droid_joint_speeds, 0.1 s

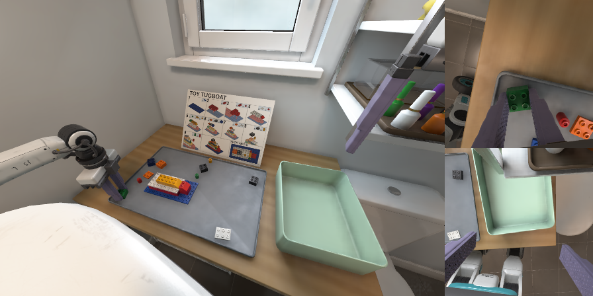R joints 135 25 -106 86 -50 98 -122, 426 -112 359, 0 0 -100, 0 -100 0, 128. L joints 111 121 -117 118 -103 87 -56, 215 540 24, 0 0 -100, 82 57 0, 30. Torso joints 377. Base. Head 31 40. Camera 143 44 515, 65 40 -64, 52 -85 0

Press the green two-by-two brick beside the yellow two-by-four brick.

[0.00, 0.00, 0.00, -0.01, 0.00, 0.00, -0.01, 0.00, 0.01, -0.25, 0.20, 0.10, 0.18, 0.20, 0.12, 0.86, 0.000, 0.000, 0.000, 0.00, 0.00, 0.00]
